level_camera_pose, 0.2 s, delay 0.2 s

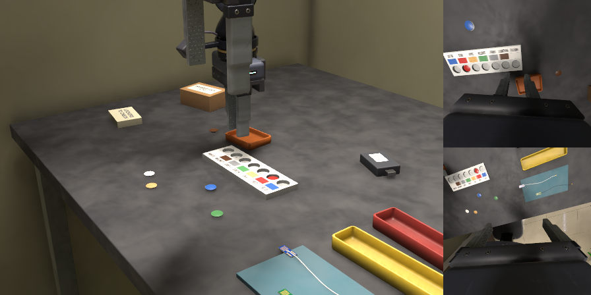R -11 153 566, 0 100 0, 38 0 -93, 110. L 18 343 883, 0 100 0, -38 0 93, 30. Camera 393, -1 40 92, 100 3 0
R497538392500600500538500407110 L504586471500600500462500593030

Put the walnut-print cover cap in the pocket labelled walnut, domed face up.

L496588491499600500462500593030
